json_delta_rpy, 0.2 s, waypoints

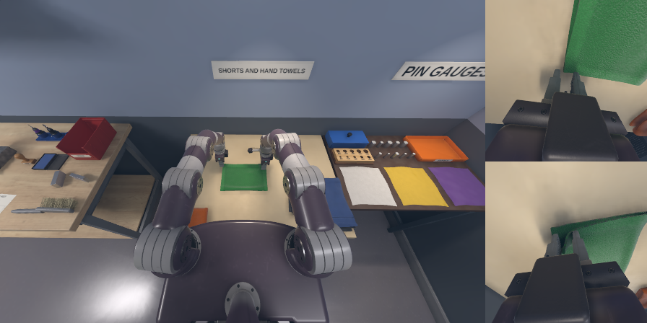R 558 -128 830, -5 0 -100, -100 -1 5, 26. L 579 132 831, -4 0 -100, -100 0 4, 24. Base. Head 0 56. Camera 16 0 1690, 56 0 -83, 0 -100 0

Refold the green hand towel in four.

{"right": {"position": {"x": 20.8, "y": -0.9, "z": 0.8}, "rotation": {"roll": 0.0, "pitch": -2.9, "yaw": 0.0}}, "left": {"position": {"x": 2.1, "y": 7.0, "z": 12.7}, "rotation": {"roll": 0.0, "pitch": -1.4, "yaw": 0.0}, "grip": 0.32}, "base": {"forward": 0.2, "left": 0.0, "turn_left": 0.0}}
